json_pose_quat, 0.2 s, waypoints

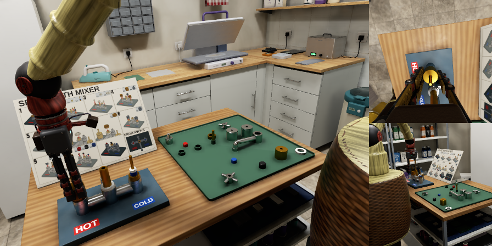R 551 537 104, 0 0 -100, 98 -18 0, 38. Base. Camera -20 533 486, 78 -46 -42, -54 -84 -7
{"arm": {"position": [0.551, 0.537, 0.104], "rotation": [0.001, -0.767, -0.642, 0.000], "gripper": 0.038}, "base": [0.000, 0.000, 0.000]}

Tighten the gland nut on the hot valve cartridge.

{"arm": {"rotation": [0.001, -0.896, -0.445, 0.001], "gripper": 0.031}}
